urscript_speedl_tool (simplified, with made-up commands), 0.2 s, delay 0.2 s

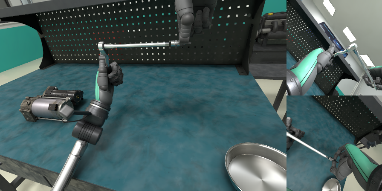R 78 89 334, -9 98 -16, 20 18 96, 0, tips 18 36 105, 19 56 108, 7 45 63, -10 43 56, -22 42 51. L -59 140 422, 88 -42 24, 43 46 -77, 0, tips 54 -100 78, 22 -40 58, 5 -39 51, -12 -38 48, -29 -43 52. Head 19 13. Camera 1155, -5 51 86, 99 10 0

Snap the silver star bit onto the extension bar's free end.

right: speedl(in_tool([0.005, -0.002, 0.002, 0.00, 0.00, 0.00]), a=5)
right: rq_move(254)
right: set_thumb([0.000, 0.000, 0.000])
right: set_index([0.000, 0.000, 0.000])
right: set_middle([0.000, 0.000, 0.000])
right: set_ring([0.000, 0.000, 0.000])
right: set_little([0.000, 0.000, 0.000])
left: speedl(in_tool([0.000, 0.000, 0.000, 0.00, 0.00, 0.00]), a=5)
left: rq_move(255)
left: set_thumb([0.000, 0.000, 0.000])
left: set_index([0.000, 0.000, 0.000])
left: set_middle([0.000, 0.000, 0.000])
left: set_ring([0.000, 0.000, 0.000])
left: set_little([0.000, 0.000, 0.000])
set_head([0.00, 0.00])
